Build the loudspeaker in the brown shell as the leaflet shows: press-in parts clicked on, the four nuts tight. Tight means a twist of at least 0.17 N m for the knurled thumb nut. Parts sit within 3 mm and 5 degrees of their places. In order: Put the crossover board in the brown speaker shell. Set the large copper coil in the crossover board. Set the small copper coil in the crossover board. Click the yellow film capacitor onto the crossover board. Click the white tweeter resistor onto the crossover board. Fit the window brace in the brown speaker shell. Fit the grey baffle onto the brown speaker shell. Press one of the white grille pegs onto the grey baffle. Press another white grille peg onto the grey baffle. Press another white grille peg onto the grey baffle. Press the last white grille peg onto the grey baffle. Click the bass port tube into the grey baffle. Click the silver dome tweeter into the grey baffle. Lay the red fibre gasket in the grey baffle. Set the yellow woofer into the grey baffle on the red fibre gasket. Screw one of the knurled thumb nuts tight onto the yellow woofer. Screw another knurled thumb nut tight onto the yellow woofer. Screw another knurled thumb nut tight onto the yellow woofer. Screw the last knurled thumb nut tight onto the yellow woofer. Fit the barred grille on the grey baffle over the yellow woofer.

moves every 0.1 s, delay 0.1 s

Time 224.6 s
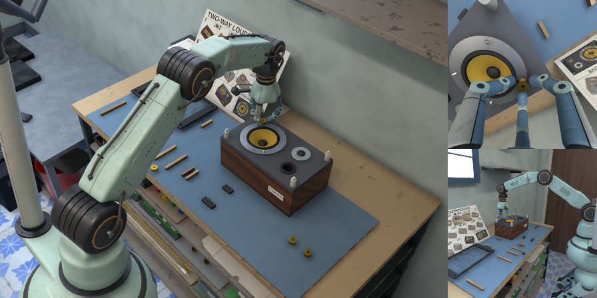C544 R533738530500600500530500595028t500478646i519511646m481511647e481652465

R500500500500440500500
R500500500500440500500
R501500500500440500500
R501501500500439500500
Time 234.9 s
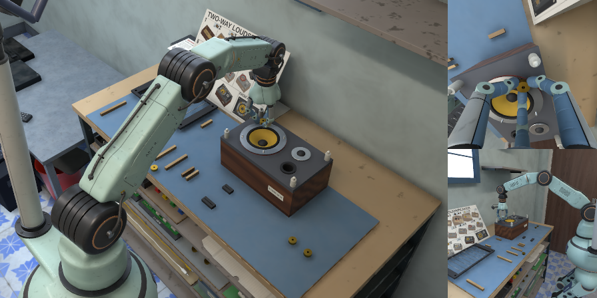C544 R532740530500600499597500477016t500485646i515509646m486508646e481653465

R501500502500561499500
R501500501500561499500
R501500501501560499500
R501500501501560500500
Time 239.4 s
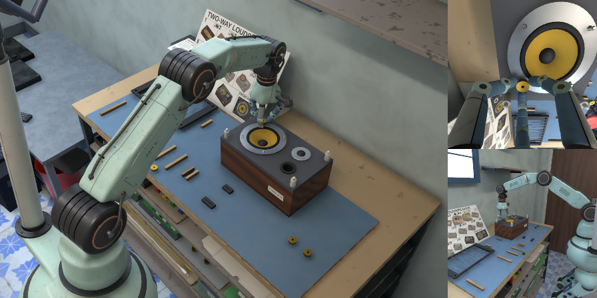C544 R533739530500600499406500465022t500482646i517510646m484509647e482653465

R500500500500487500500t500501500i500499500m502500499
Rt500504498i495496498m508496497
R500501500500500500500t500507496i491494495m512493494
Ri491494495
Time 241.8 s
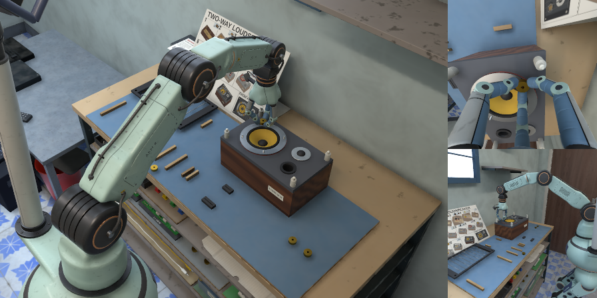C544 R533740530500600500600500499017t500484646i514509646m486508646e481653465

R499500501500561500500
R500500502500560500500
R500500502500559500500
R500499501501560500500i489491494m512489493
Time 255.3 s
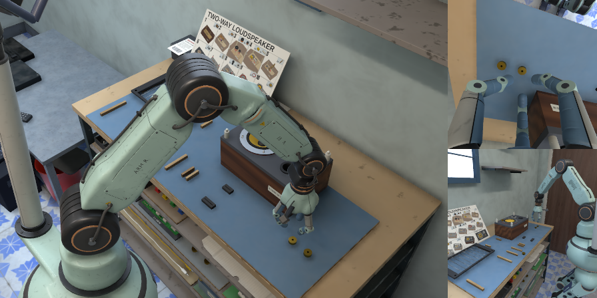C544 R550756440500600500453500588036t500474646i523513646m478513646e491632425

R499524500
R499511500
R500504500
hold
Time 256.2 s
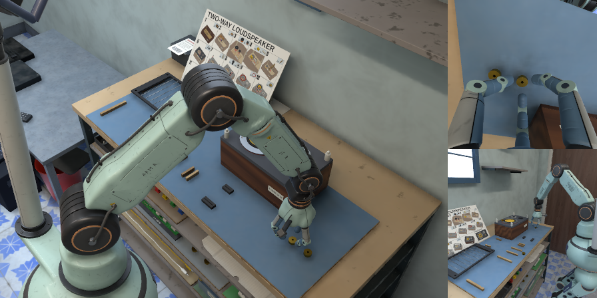C544 R550768440500600500453500588036t500474646i523513646m478513646e497639427

R501510500
R500508500500500500500
R500505500
hold
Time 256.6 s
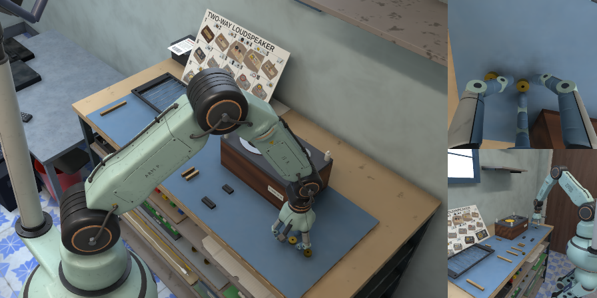C544 R551772440500600500453500588036t500474646i523513646m478513646e499641427

hold
Rt500503500i496498500m504498500
hold
Rt500503500
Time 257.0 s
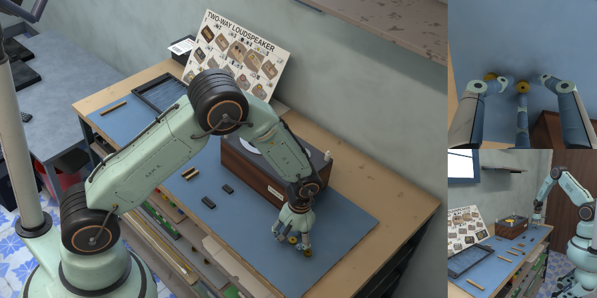C544 R551772440500600500453500588033t500476646i521512646m479512646e499642428

Rt500503500i496498500m504498500
Rt500503500i496498500m503498500
Rt500503500i496498500m504498500
Rt500503500i496498500m504498500
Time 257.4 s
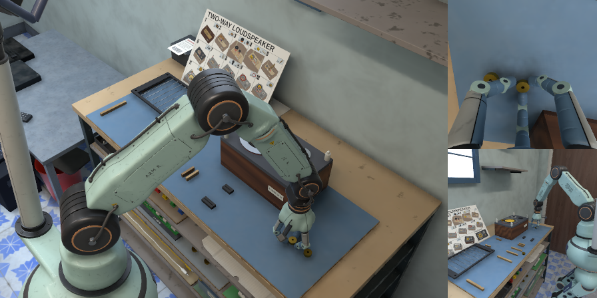C544 R551772440500600500453500588025t500479646i517510646m483510646e499642428

Rt500503501i496498500m504498500
Rt500503501i501500500m499500500
Rt500501500i498498499m502498499
Rt500504497i492495496m508495496
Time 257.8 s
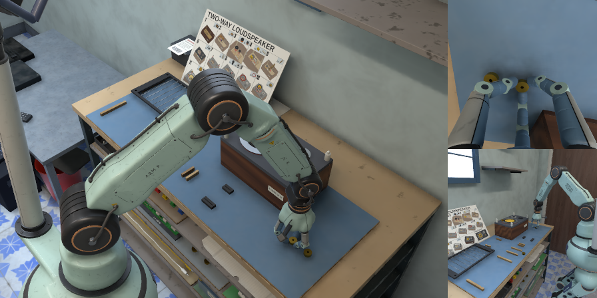C544 R551772440500600500453500588020t500483647i516509647m484509647e499642428

Rt500508495i487492493m514492493
Rt500510495i486493492m514492492
Ri487494493
Rt500509496m513493493
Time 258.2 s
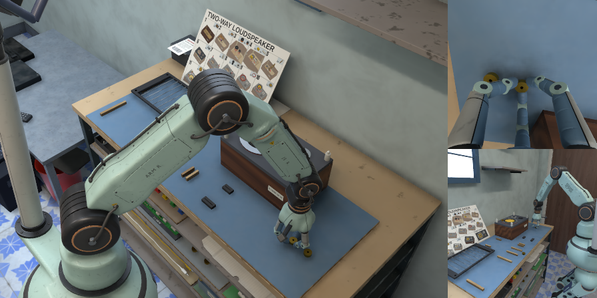C544 R551772440500600500453500588017t500483646i514508646m486508646e499642428

hold
hold
R500486500
R500472500
R500459500
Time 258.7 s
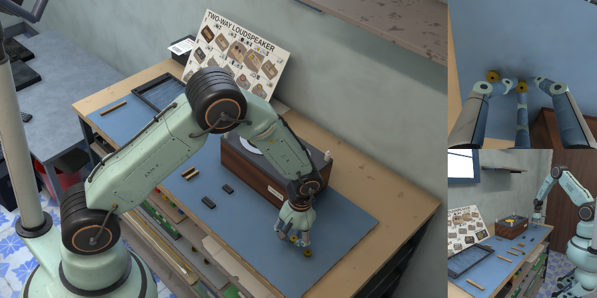C544 R551768440500600500453500588017t500483646i514508646m486508646e498640427

R500452500
R501448501
R500449503500498500500
R498454509500493500500
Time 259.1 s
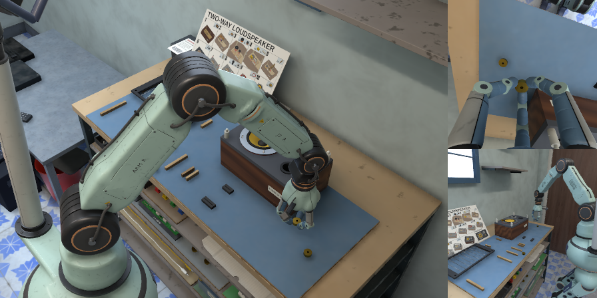C544 R551748440500600500453500588017t500483646i514508646m486508646e488630424

R495462517500487500500
R492473529500480500500
R489483538500473501500
R486492543500469501500
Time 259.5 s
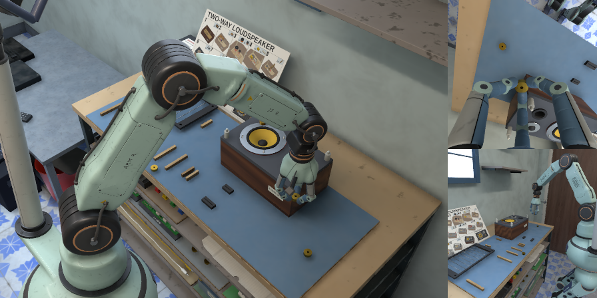C544 R548733449501600500433500575017t500483646i514508646m486508646e480624425

R486496546500467500500
R485498547500466500500
R485499547500466500500
R485499548501466500500
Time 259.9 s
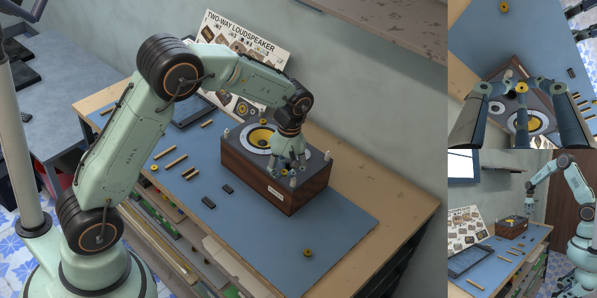C544 R542731469500600500406500534017t500483646i514508646m486508646e477625431

R485499548501466500500
R485499546500466500500
R486500545500468500500
R489507536501474500500
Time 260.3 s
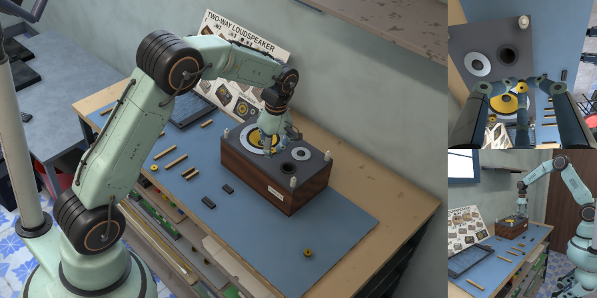C544 R535730490501600499401501483017t500483646i514508646m486508646e476628440

R492513524501482500500
R496512512501491501500
R499506504
R500503500500500500500
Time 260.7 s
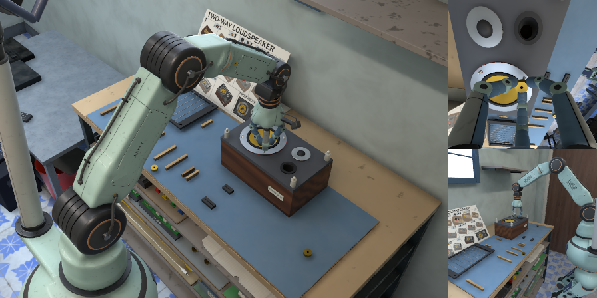C544 R532735499500600500408500461017t500483646i514508646m486508646e477632446

hold
hold
R500500500t500510495i488495494
hold
hold
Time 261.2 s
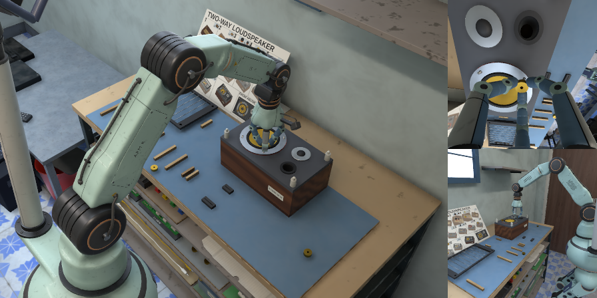C544 R532735499500600500408500461017t500483646i514508646m486508646e477632446

hold
R498501499
R497503497
R497505498
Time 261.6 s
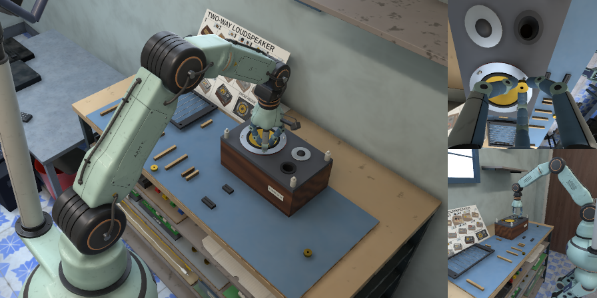C544 R532735499500600500408500461017t500483645i514508646m486508646e477632446

R499506499
R500507500
R500507500
R500505500
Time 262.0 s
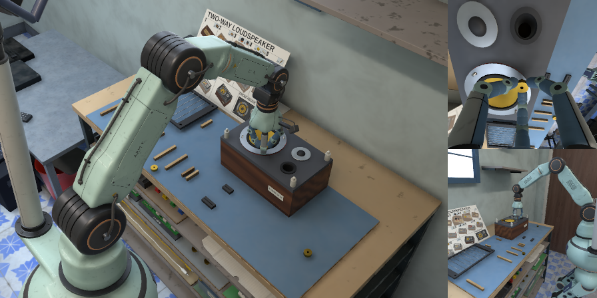C544 R531738498500600500408500461017t500483645i514508646m486508646e477632447

R500503500
R500502500
hold
hold
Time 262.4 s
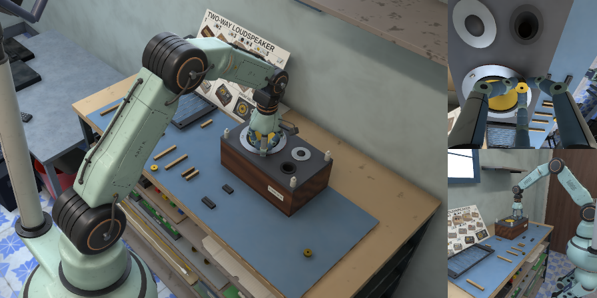C544 R532740498500600500408500461017t500483645i514508646m486508646e478633447

R501500500500524500500
R501499501500548500500
R501499500500558500500
R501499500500558500500
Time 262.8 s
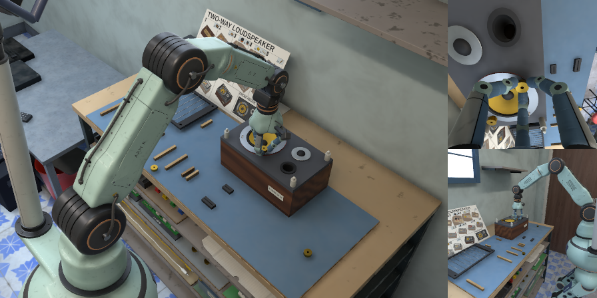C544 R532739498500600500400500506017t500483645i514508646m487509646e478633447

R501499500500559500500
R500499500500559500500
R500499499500558500500i487494494m512490493
R500499499500559500500
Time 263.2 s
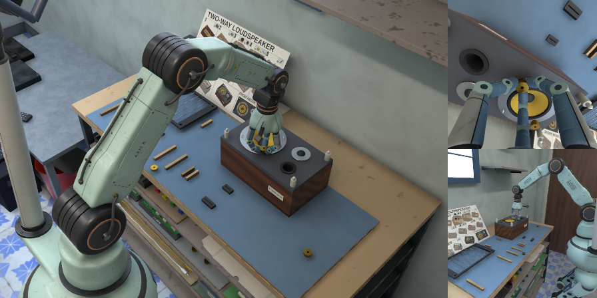C544 R532739498500600500441500581017t500484645i514508646m487509646e478633447

R500499499500559500500
R500499499500559500500
R499499499500558500500
R499499500500559500500
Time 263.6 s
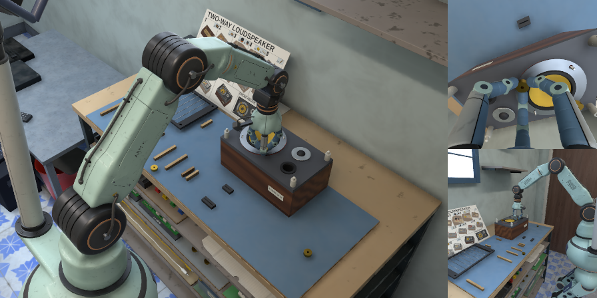C544 R532739498500600500524500597017t500484645i514508646m486509646e477633447

R499499500500559501500
R499499500500559501500
R499499500500559500500
R499499500500559500500
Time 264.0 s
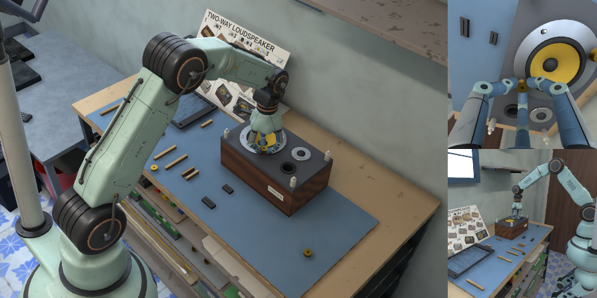C544 R532739498500600500590500544017t500484645i514508646m486509646e478633447

R499499500500558500500
R499499500500559501500
R499499501500559501500
R499499501500560500500
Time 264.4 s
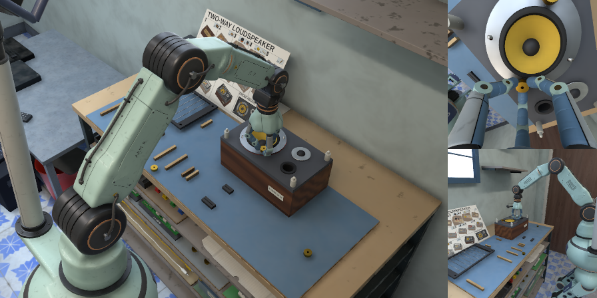C544 R532739498500600500591500459017t500484645i514509646m486509646e478633447

R499499501500559500500
R500499501500559500500
R500499501500559500500t500508496i486494493
R500499501500559500500
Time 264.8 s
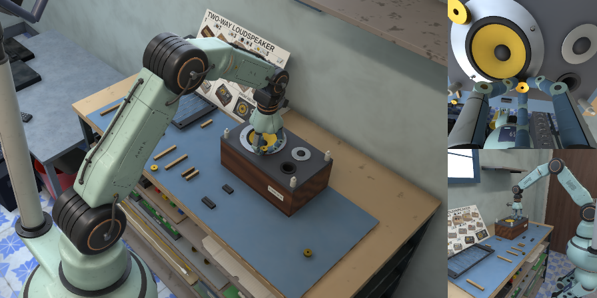C544 R532739498500600500527500404017t500484645i514509646m486509646e478633447

R500499501501559500500
R500499501501555500500t500506497i490496495m510493494
R500499501500534500500t500502499i496498498m503497498
R500499501500512500500t500499500i501500500m499500500
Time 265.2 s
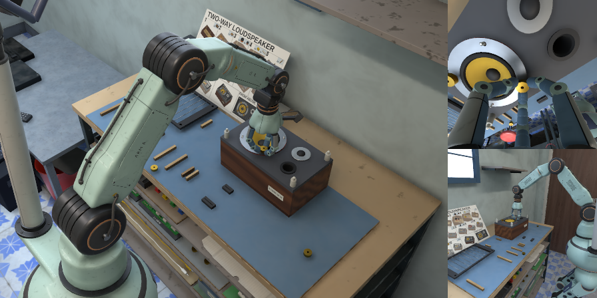C544 R532739498500600501449500414017t500483645i514509646m486509646e478633447

Rt500497500i503502500m497502500
hold
hold
Rt500501500
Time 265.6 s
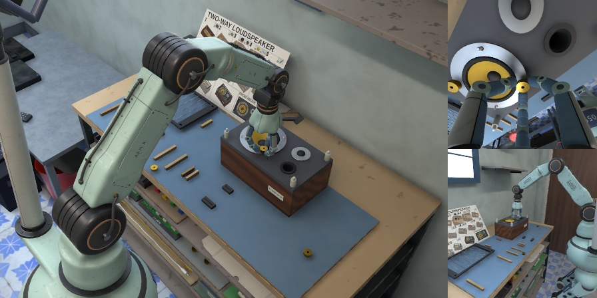C544 R532739499500600501445501417024t500480645i517511646m483511646e478633447

Rt500500501i501500500m498500500
Rt500498501
Ri501500500
Ri501500500
R500500500500496500500t500499500
R500498500500475500500
R500496501500453500500
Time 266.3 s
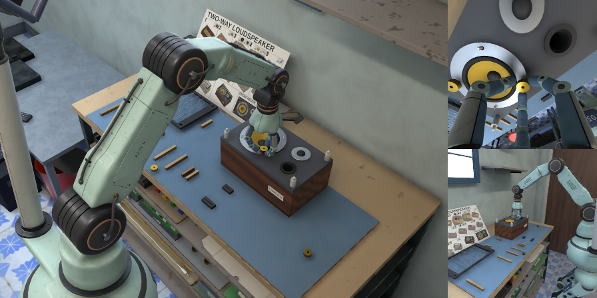C544 R532739499500600501447501415027t500479646i518511647m481511646e478633447

R500497501500442499500
R499499500500440499500
R499500500500440500500
R500500500500440500500
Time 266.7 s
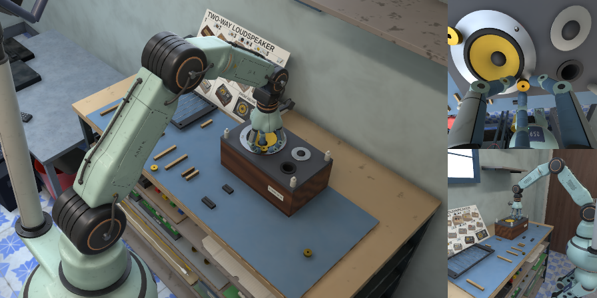C544 R532738499501600500523500403027t500478646i519511647m481511646e477633447

R500500499500440500500
R499500499500439500500
R499500499500439500500
R500500500500440500500
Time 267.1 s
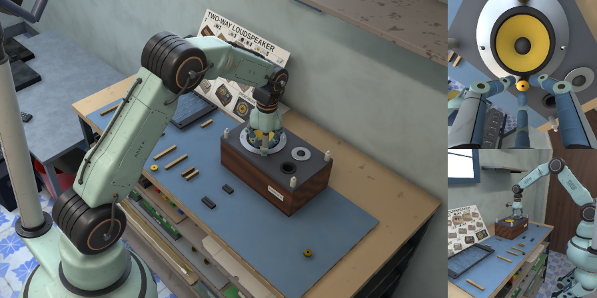C544 R531738499500600500590500456027t500478646i519511647m481511646e477633447

R500500500500440500500
R500500499500439500500
R500500499500440500500
R501500499500441500500
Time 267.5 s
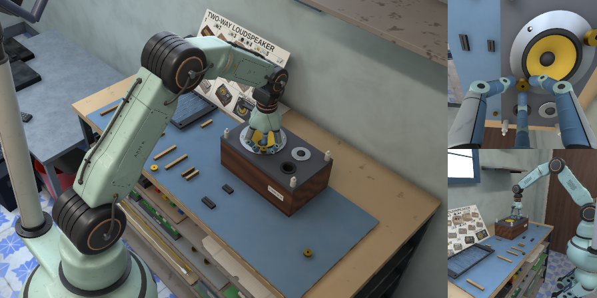C544 R531738498500600500590500544027t500478646i519511647m481511646e477632447

R501500500500440500500
R500500500500440499500
R500500500500440499500
R500500500500440500500
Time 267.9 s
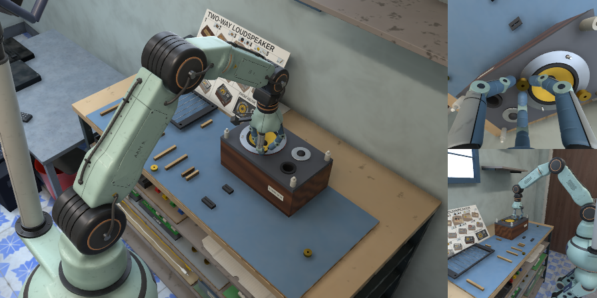C544 R531738498500600500533500594027t500478646i519511647m481511646e477632447

R501500500500440500500
R501500500500440500500
R501501500500439500500
R500502501500439499500
